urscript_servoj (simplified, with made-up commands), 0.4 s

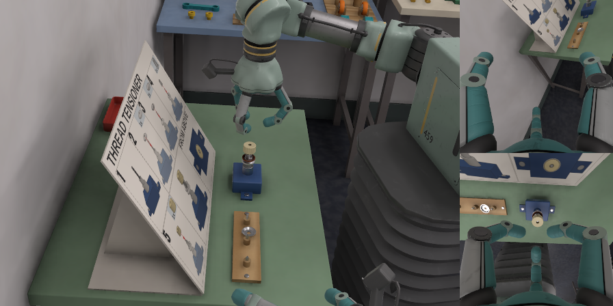R joints 96 31 -71 110 -131 140 -24, 436 -125 147, 0 0 -100, -63 -78 0, 38, tips 0 -27 132, 24 13 132, -23 13 132. L joints -25 126 -8 82 2 75 144, 514 415 207, 45 -77 -44, -85 -52 4, 142, tips 0 82 147, 71 -41 147, -71 -41 147. Torso joints 267. Base. Camera 679 816 742, -17 -81 -56, -98 17 5
right: servoj([1.6831, 0.5406, -1.2368, 1.9123, -2.2838, 2.4422, -0.4105])
right: rq_move(187)
right: set_thumb([0.000, -0.027, 0.132])
right: set_index([0.024, 0.013, 0.132])
right: set_middle([-0.023, 0.013, 0.132])
left: servoj([-0.4338, 2.1912, -0.1414, 1.4251, 0.0435, 1.3141, 2.5074])
left: rq_move(0)
left: set_thumb([0.000, 0.082, 0.147])
left: set_index([0.071, -0.041, 0.147])
left: set_middle([-0.071, -0.041, 0.147])
set_torso([0.267])
set_base([0.000, 0.000, 0.0000])

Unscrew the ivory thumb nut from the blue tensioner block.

right: servoj([1.6045, 0.5604, -1.2478, 1.9555, -2.3168, 2.3879, -0.3744])
right: rq_move(190)
right: set_thumb([0.000, -0.026, 0.132])
right: set_index([0.023, 0.013, 0.132])
right: set_middle([-0.022, 0.013, 0.132])
